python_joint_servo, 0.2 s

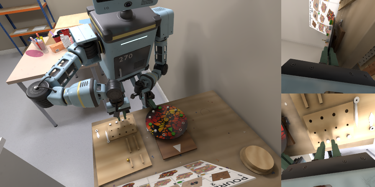R joints 93 58 -84 128 -104 88 -98, 378 -243 48, 0 0 -100, -22 -97 -1, 22. L joints 24 4 -64 104 -80 -61 -13, 413 -47 34, 100 -8 0, 0 -1 -100, 6. Torso joints 448. Base. Camera 873 -361 685, -65 33 -69, 51 85 -8
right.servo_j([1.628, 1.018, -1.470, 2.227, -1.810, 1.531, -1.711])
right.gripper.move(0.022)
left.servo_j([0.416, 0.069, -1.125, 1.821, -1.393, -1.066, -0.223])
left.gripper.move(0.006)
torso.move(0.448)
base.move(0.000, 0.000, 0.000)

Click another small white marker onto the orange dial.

right.servo_j([1.628, 1.015, -1.513, 2.215, -1.838, 1.494, -1.710])
left.servo_j([0.416, 0.068, -1.123, 1.824, -1.387, -1.066, -0.225])
left.gripper.move(0.000)
torso.move(0.447)
